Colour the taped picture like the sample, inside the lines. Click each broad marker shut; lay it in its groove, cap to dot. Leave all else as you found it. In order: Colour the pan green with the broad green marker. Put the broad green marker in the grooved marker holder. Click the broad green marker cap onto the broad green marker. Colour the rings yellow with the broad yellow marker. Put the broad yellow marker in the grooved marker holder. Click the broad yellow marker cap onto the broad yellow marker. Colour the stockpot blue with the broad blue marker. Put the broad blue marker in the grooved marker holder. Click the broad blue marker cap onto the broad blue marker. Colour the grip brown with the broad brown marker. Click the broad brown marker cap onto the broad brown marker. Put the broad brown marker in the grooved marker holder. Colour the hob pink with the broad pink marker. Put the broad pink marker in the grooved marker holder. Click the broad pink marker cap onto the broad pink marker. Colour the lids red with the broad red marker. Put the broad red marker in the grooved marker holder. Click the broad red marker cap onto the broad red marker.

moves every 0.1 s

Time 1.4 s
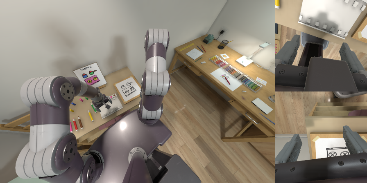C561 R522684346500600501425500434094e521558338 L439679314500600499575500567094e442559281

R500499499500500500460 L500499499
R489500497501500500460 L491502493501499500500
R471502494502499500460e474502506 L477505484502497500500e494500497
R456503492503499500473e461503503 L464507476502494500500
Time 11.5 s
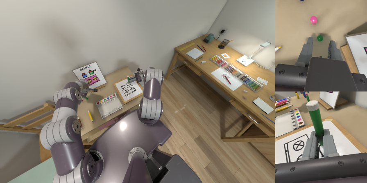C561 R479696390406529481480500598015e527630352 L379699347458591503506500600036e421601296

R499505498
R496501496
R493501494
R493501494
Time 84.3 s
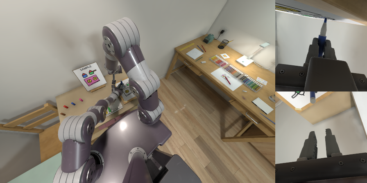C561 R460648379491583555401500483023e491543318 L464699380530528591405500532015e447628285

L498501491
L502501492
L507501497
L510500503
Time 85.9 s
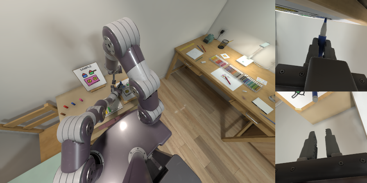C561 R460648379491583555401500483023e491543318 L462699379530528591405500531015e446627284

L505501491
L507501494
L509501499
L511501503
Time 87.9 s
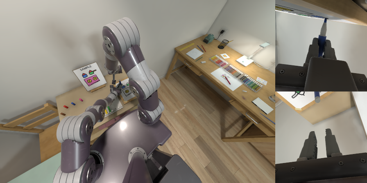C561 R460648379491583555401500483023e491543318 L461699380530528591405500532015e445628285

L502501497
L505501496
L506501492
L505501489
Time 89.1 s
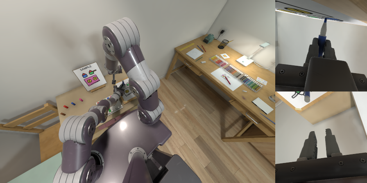C561 R460648379491583555401500483023e491543318 L468699379530529591405500532015e449627284

L504500501
hold
hold
hold
L502500501
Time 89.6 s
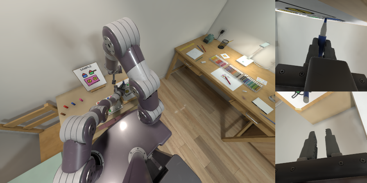C561 R460648379491583555401500483023e491543318 L469699380530529591405499532015e450627285

L503500503
L501500505
L498500506
L495500506
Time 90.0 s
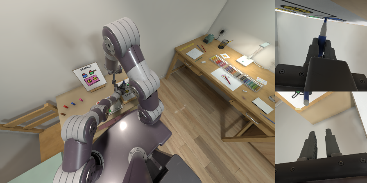C561 R460648379491583555401500483023e491543318 L469699382530529591405500532015e450628286

L493500505
L493500503
L494500501
L497495500
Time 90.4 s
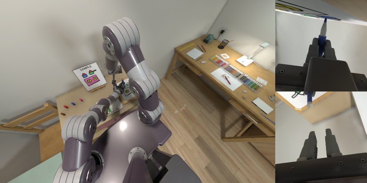C561 R460648379491583555401500483023e491543318 L467699384530529591405500532015e448629287

L499491499
L500491499
hold
hold
hold
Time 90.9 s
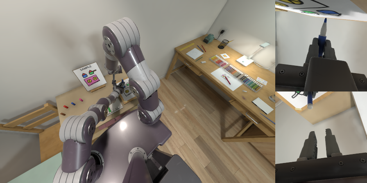C561 R460648379491583555401500483023e491542318 L467697384530529591405500532015e448627286

L499491499
L500482499e499489496
L500478499e500485496
L500479499
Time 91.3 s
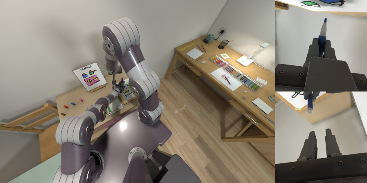C561 R460648379491583555401500483023e491543318 L467691384530529591405500532015e448623285

L500487499
L500495499
hold
hold
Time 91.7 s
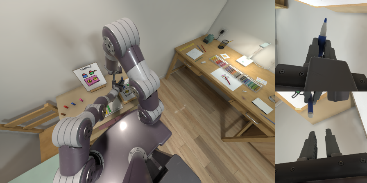C561 R460649379491583555401500483023e491543318 L467689384530529591405500532015e448620285

B501504498
B503514491
B506528483
B508542475
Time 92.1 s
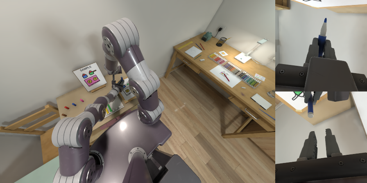C561 R458649378490583555401500483023e490543318 L465689383530529591405499532015e448620284

B511552469
B512556465
B513557465
B512553468
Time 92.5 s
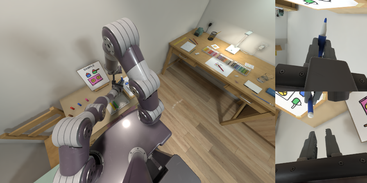C561 R460648380491583555401500483023e493543321 L467688384530529591405500532015e451620286

B510544473
B506532480
B503518489
hold
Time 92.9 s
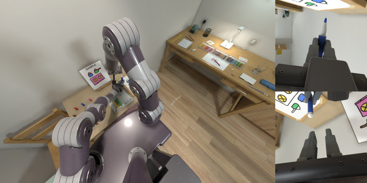C561 R461648380491583555401501483023e493543319 L468688384530529591405500532015e450620286

hold
R503500501
hold
hold
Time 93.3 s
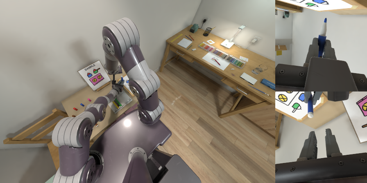C561 R460649379491583555401500483023e490543318 L466689384530529591405500532015e448620284

hold
hold
hold
R484497488494492507513 L491499483495502511500
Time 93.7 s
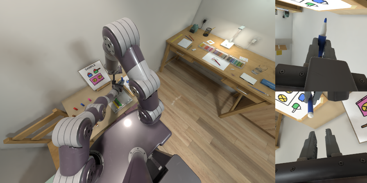C561 R459649379489583554402499482023e491543318 L466689383530530590405498532015e448620284

R467495478488484515500 L481499467490504522500
R461493471487481518500 L477498460488506525500
R462493470487481517500e512508492 L477499459487508525500e493460486
R460494469488479519500e505506499 L476500457486510526500e493458489
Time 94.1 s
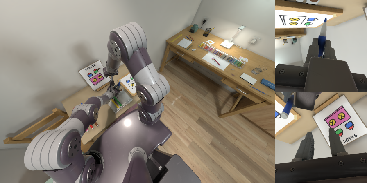C561 R445647369461586534411474461036e496544315 L458688369524552582413474542015e445604278

R453494470490476523500e501505503 L474501454484512527500e493456491
R450497469491475520500e499508506 L472500452483514526500e493459490
R452504467488474512500e494511507 L472499449483515525500e493462489
R457513466487475500500 L472499448484516523500
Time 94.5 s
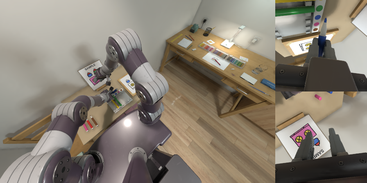C561 R423646354434575497441447439036e492550319 L445687346513578561441457568015e442585273

R463523468487476489500 L472499448484517521500
R468531472492480483500 L471500449484518519500
R472536476499484482500 L471501449485518517500
R474538477505488484500 L472500448486518515500
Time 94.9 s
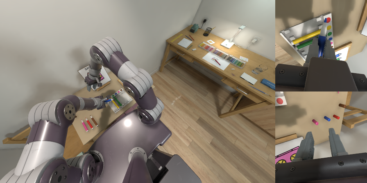C561 R410660343459588476447455428036e475560325 L433687324504591540473462589015e439573269

R475539479510491488500 L472500447486517513500
R475539481513493492500 L472500449488516511500
R473539483516494496500 L472501449489515510500
R470538485517495500500 L472502450489514509500
